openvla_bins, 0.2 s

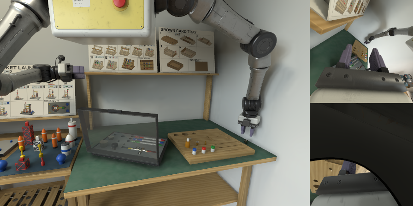R 526 166 892, 9 94 32, 71 17 -69, 32. L -387 -161 833, 91 -8 40, 36 -31 -88, 47. Base. Camera 422, 2 -98 -22

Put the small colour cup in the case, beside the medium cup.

128 142 130 128 128 128 87 128 128 128 128 128 128 127 128 128 128
